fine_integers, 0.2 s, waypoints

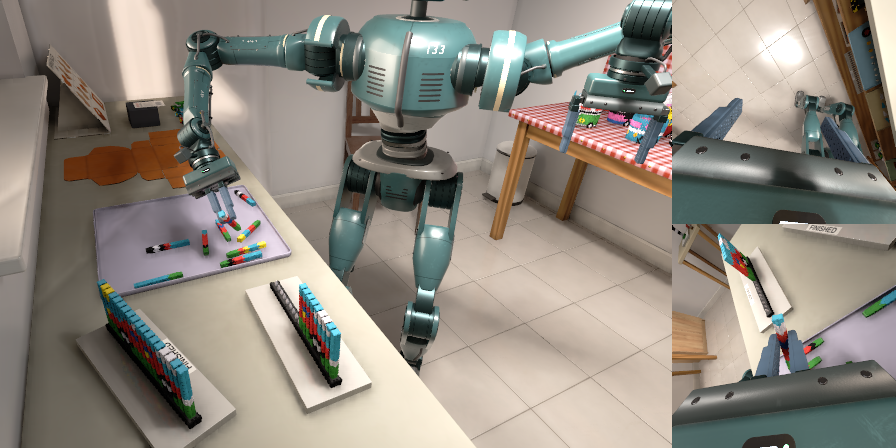R 444 -303 130, 48 60 -64, 45 -79 -40, 13. L 348 391 361, 0 0 -100, 0 -100 0, 110. Base. Camera 1187 164 628, -82 -24 -51, -31 95 4
44416,-30278,12970,-23932,-4153,-8451,1324,34811,39105,36131,-31411,-13,-6,11000,0,0,0

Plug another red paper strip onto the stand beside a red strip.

46384,-24577,13086,-22786,-5419,-10459,841,34820,39112,36118,-31416,-13,-6,11000,-14,5,0
